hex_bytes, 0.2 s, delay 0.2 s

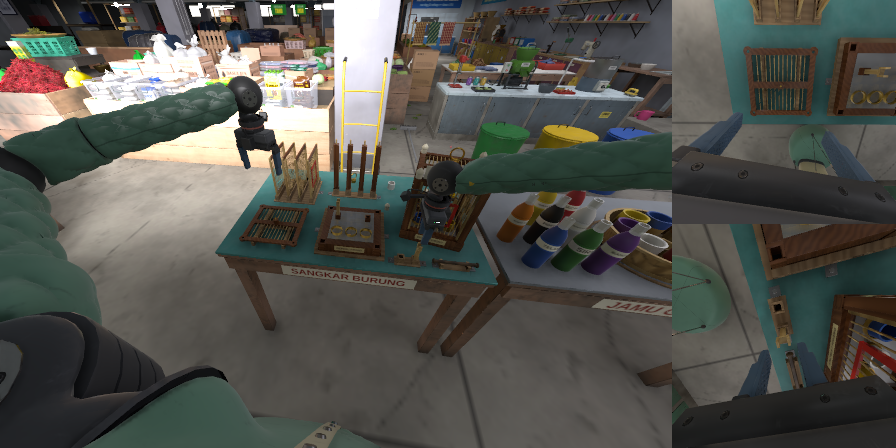R 279 507 505, -1 100 0, 14 0 99, 37. L -239 353 663, 0 100 0, 93 0 -35, 110. Base. Head 21 42. Camera 1384, 0 67 74, 100 0 0

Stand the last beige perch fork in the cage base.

7FE7F58FC800800800A8B800800800800800800000800800800800800
